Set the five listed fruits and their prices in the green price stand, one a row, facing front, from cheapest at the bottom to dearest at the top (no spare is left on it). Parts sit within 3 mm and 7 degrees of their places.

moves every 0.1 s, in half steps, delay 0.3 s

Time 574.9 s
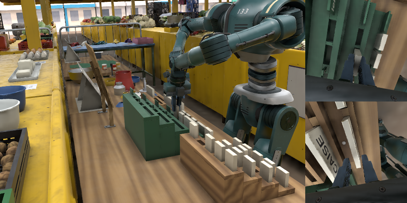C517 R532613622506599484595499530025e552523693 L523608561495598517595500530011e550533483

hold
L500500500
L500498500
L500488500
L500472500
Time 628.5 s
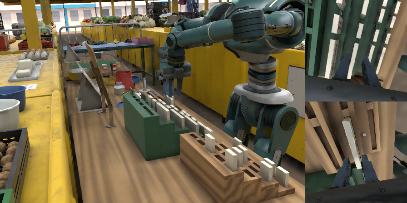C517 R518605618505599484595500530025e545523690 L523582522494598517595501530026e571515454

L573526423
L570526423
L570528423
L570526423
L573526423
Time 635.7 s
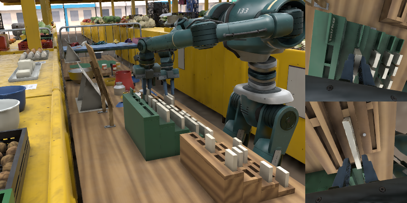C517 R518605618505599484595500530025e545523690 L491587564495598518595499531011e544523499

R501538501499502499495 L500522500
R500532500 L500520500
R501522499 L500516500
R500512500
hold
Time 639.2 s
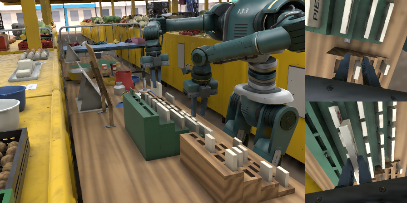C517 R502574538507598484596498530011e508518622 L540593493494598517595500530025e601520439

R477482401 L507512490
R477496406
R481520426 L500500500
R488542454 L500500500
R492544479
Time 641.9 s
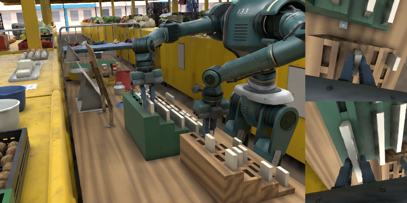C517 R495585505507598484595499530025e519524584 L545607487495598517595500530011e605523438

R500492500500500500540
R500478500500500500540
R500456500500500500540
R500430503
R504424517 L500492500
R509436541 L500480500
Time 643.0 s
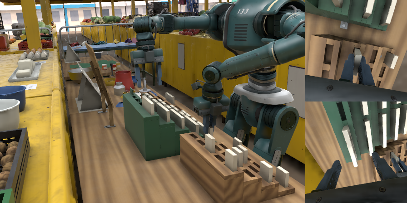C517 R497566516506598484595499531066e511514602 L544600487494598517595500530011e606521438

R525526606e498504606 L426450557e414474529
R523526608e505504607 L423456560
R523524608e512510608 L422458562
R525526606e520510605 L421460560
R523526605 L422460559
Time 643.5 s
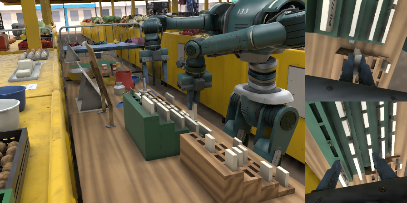C517 R503571545505598483595500530066e508516632 L528582500495598517595500530011e586514444

R523524605 L423460560
R525524606 L422460562
R523522605 L422462562
R523522605 L419464562
R523524602500500500500 L426480557
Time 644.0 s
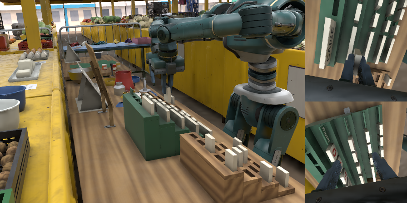C517 R509577572505598483595500530066e515518655 L509572515495598517595499530011e568511456

R522524604 L437500548
R523524599 L456528533
R521526592 L477556517
R516526574 L493562505
R509524546 L499548501
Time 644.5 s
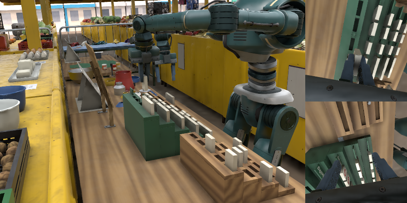C517 R515584604505598483595500530066e539520685 L488566532495598518595499530011e551511479

R505516521 L500528500
R502508507 L500512497
hold
hold
hold
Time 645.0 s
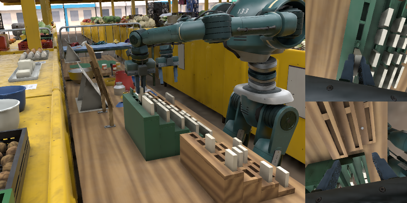C517 R518590618505599484595500530066e550520692 L486578534495598518595500530011e550517480

hold
L500506500
L501514501
L501522501
L500524500
L500520500
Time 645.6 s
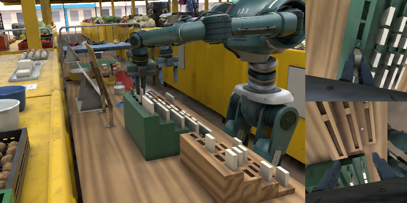C517 R518590618505599484595500530066e549520692 L486579533495598517595500530011e550517480

L500514500499500501514
hold
hold
hold
L500498500
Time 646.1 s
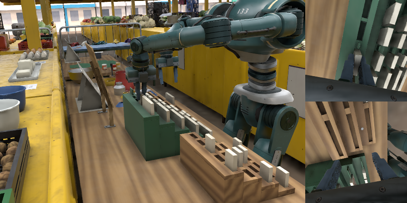C517 R518590618505599484595500530066e549520692 L486584533494598517595501530016e550519480

L500486500
L500468500
L500442500
L503422494e504456493
L519430477e519456471
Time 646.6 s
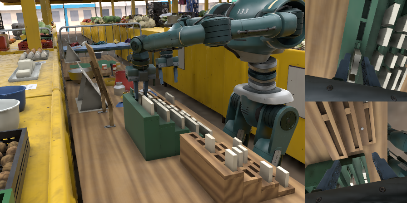C517 R518590618505599484595500530066e549520692 L486582533494598517595501530025e550519480

L535452456
L552482434
L564504421
L568520416
L568526416501500499500
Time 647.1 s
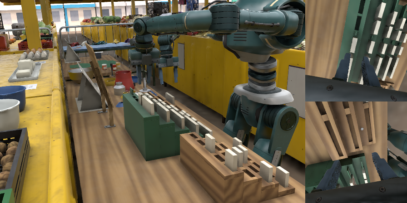C517 R518590618505599484595500530066e549520692 L493566524494598517595501530025e557509469

L568530416
L570530418
L570528418e581510447
L568528416e587508452
L567528418e589510459
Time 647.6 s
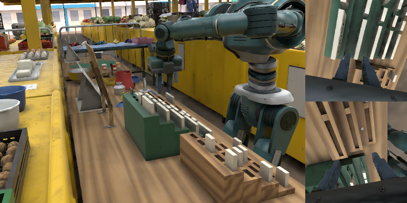C517 R518590618505599484595500530066e550520692 L510572504493598517595501530025e573512452

L567528418e591510466
L567528418
L568528416
L570528418
L569528419
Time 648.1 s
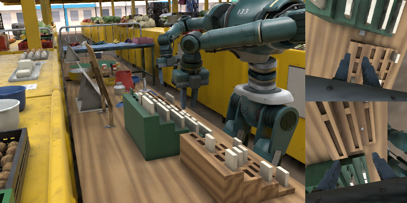C517 R518590618505599484595500530066e550520692 L531580478493598517595501530025e602515438

L567528418
L567530418
L562536424
L554542435
L534540460
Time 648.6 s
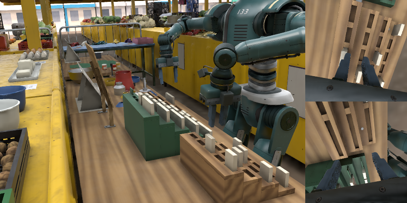C517 R518590618505599484595500530066e550520692 L549588455493598517595501530025e626519437

L516532479
L505516491
L501504499
hold
hold
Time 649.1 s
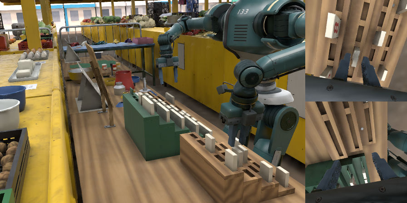C517 R518590618505599484595500530066e550520692 L558597445493598517595501530025e633520438

L499524501
L499544501500498500495
L500544500
L500532500
L501516501
L500504500
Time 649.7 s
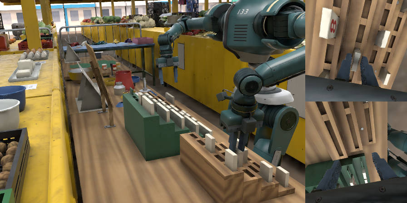C517 R518590618505599484595500530066e550520692 L557604445493598517595501531020e630521437

L500500500
L500500500500500500480
hold
hold
hold
L500498500
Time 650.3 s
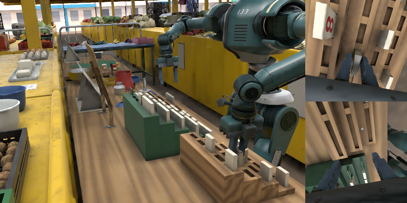C517 R518590618505599484595500530066e550520692 L557607446493598517595501531017e630521437

L500486500
L499468501
L497442503
L492422509
L476422532
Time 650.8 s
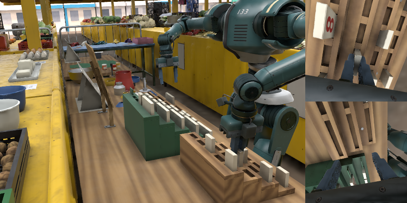C517 R518590618505599484595500530066e550520692 L557605446493598517595501531011e630521437

L459432554e470488494
L445450572e447488492
Re499498501 L437466581e429488495
L436476585e421492498
L436476585e415492504
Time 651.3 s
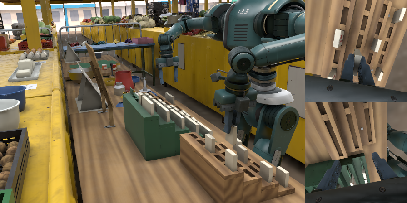C517 R518589618505599484595500530066e549519692 L551585454493598517595501531011e626518437

L436478585e414492508
L436478585e410490515
L436480588e405484524
L435480586e409488528
L436478585e411490535
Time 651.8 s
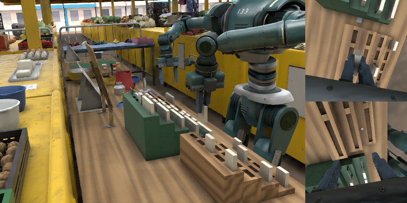C517 R518590618505599484595500530066e549520692 L534578478494598517595500531011e602515438

L436480585e413488542
L436478585
L436478585
L436478585
L435478586
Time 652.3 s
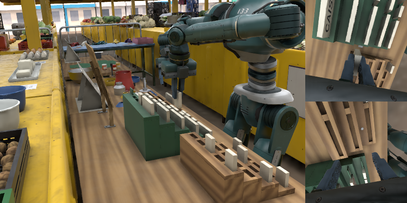C517 R518590618505599484595500530066e549520692 L516573502494598517595500531011e577512449

L435480586
L437480586
L437480586
L436484585
L438500579
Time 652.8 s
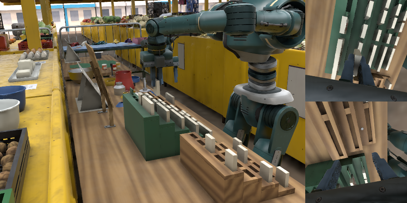C517 R518590618505599484595500530066e549520692 L498567525495598517595500531011e556510469

L448518569
L464544546
R500500500 L481562521
L493558505
L499540499
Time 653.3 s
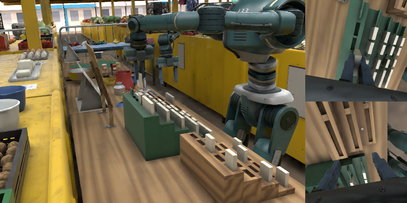C517 R518590618505599484595500530066e549520692 L483567547495598517595499531011e545513493

L501518499
L501506499
hold
hold
L499506499500502500500
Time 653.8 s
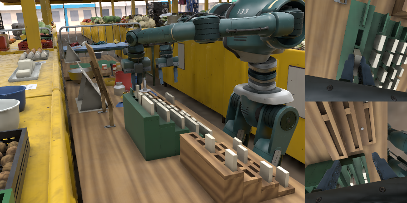C517 R518590618505599484595500530066e549520692 L481578549494598518595500531011e545518494

L500512500
L500520500
L500524500
L500520500
L500514500500500500515
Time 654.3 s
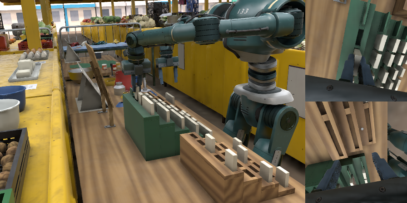C517 R518590618505599484595500530066e549520692 L481581548494598518595500530011e545519494

L500508500
hold
hold
L500498500
L500486500
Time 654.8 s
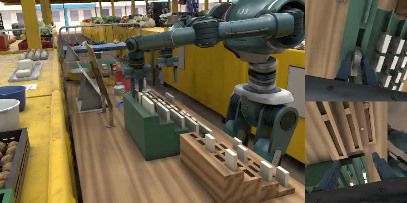C517 R518590618505599484595500530066e549520692 L481584548494598518595500530025e545521494

L500470500
Re501500501 L501446499e501464496
L505428494
L519434479
L535456464
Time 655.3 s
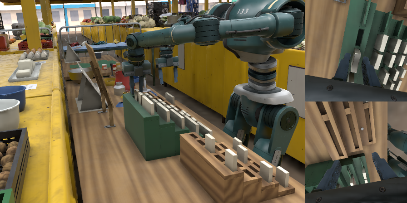C517 R518590618505599484595500530066e549520692 L481578548494598518595500530026e545517494

L554482444
L568506432
L573522429
L573530429
L573534429
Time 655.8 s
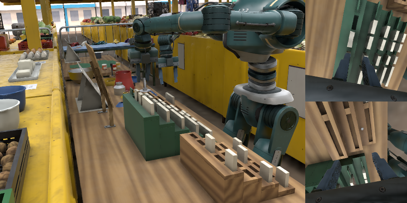C517 R518590618505599484595500530066e549520692 L491568539494598517595501530026e549510482

L573534429
L572532427
L572532427
L573532429e580504443
Re499496501 L573530429
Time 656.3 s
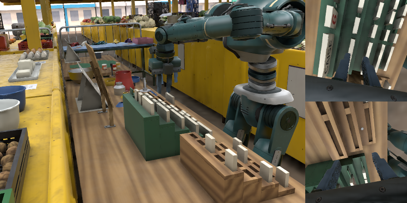C517 R518590618505599484595500530066e549520692 L513576517494598517595501530026e569513455

L573530429
L572530427
L572532427
L570530429499500499500
L572530430
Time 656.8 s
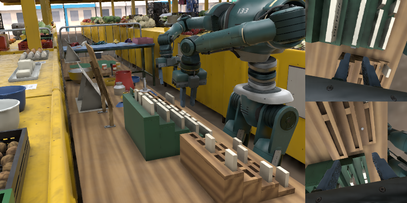C517 R518590618505599484595500530066e549519692 L531584499494598517595501530026e588515443

L573532429
L573530429
L572530430
L572530430
L570532429
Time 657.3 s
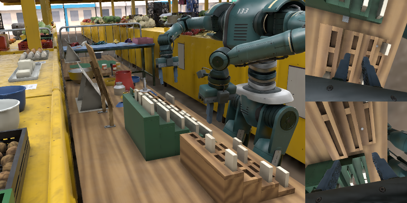C517 R518590618505599484595500530066e549519692 L552594477494598517595501530026e621519436

L572532427
L572530427
L572530430
L572532430e555498523
L566534433e543500521
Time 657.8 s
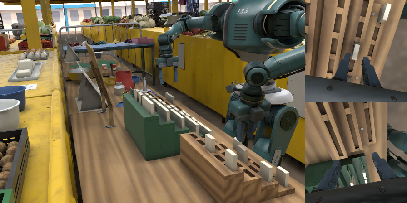C517 R518590618505599484595500530066e549519692 L572602457494598517595501530026e644518440

L558532442e530498514
L541528461e514498505
L523522478e503502503
L508512491
L501504499
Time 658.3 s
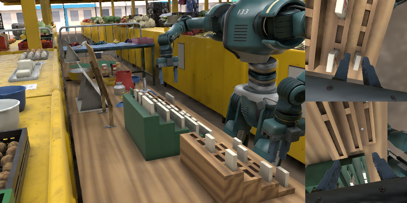C517 R518590618505599484595500530066e549520692 L588611441493598517595501531026e655518445

hold
hold
L500524500
L500546500500500500494
L499544499
L499530499
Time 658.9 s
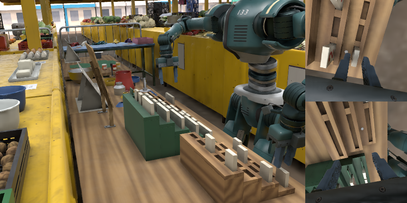C517 R518590618505599484595500530066e550520692 L589613440493598516595501531026e654518444

L501516501
hold
L500500500
L500500500500500500480
hold
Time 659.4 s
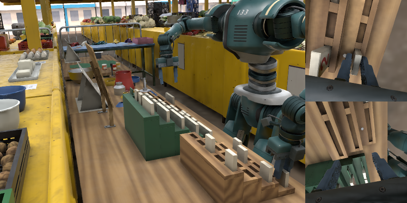C517 R518590618505599484595500530066e550520692 L589622440494598516595501531020e649519442

hold
hold
L500498500
L500486500
L497470500
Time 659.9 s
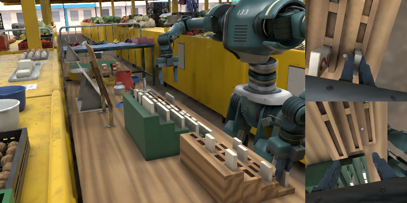C517 R518590618505599484595500530066e550520692 L589622440494598516595501531011e649519442

L496444502
L493422507
Re501500499 L478416524e529500516
L459424541
L445440558
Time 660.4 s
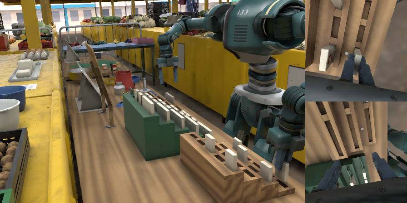C517 R518590618505599484595500530066e550520692 L589610441493598516595501531011e655517445

L434458569
L428468575
L428472575
L428472575
L428472575e413500477
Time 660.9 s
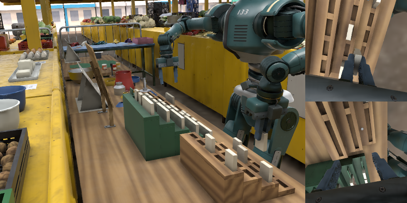C517 R518590618505599484595500530066e550520692 L573595457494598516595501530011e648518442

L427472577e401494480
L428474575e398492488
L430472574e398494496
L428472575e397494503
L428472575e393490513
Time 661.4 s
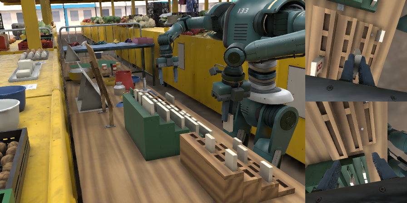C517 R518590618505599484595500530066e549519692 L554587478494598516595500530011e623518436

L428472575e393488522
L427472577e394486530
L428472575e402484536
L428472575
L428474575
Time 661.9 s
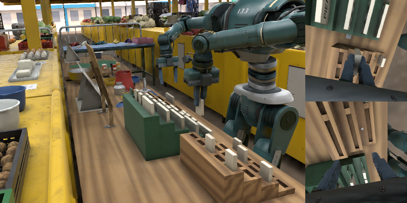C517 R518590618505599484595500530066e549519692 L534579499495598517595500530011e594515441

L428472575
L428472575
L428472575
L430472577
L430472577501500501500
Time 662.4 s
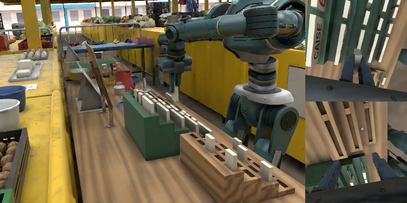C517 R518590618505599484595500530066e549520692 L515572520495598517595500530011e569512456

L430472574
L430474574e449488586
L428474575e453486596
L428478575
L430488574
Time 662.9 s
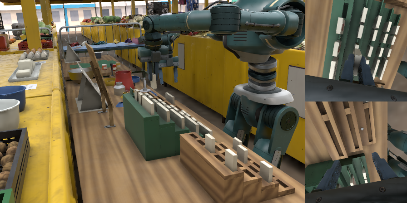C517 R518590618505599484595500530066e549520692 L497565539495598518595499530011e554510473

L442510561
L458536543
L475562521
L490576505
L499564499
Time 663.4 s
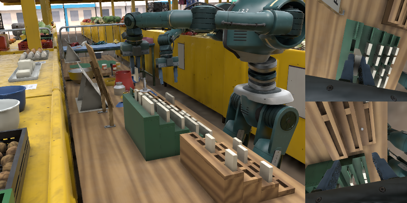C517 R518590618505599484595500530066e549520692 L480563558495598518595499530011e543510502

L501540499
L501520499
hold
hold
hold
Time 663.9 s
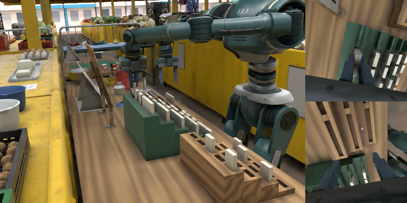C517 R518590618505599484595500530066e549520692 L478578560495598518595500530011e542518507

L500504500
L499510499
L500520500
L500524500
L500522500
L500514500500500500514
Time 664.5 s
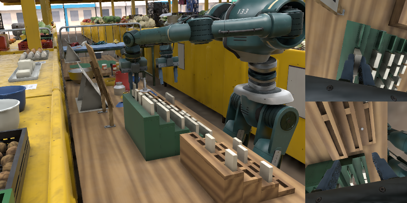C517 R518590618505599484595500530066e549520692 L478580559495598518595500530011e542519507

hold
L500502500
hold
L500498500
L500488500
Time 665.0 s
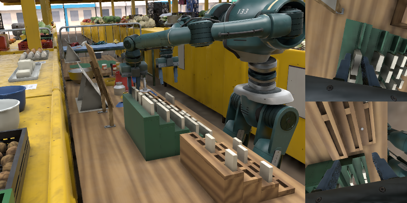C517 R518590618505599484595500530066e549520692 L478584560495598518595500530025e542522508

L500474500
L501450499
L505430494500500500540
L517428478500500500540
L533440457500500500540
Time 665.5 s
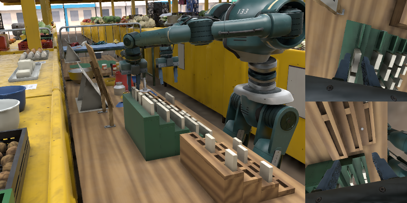C517 R518590618505599484595500530066e549520692 L478580559495598518595500530025e542520507

L550462440501500499532
L562480429
L567492423
L567498423
L567502423
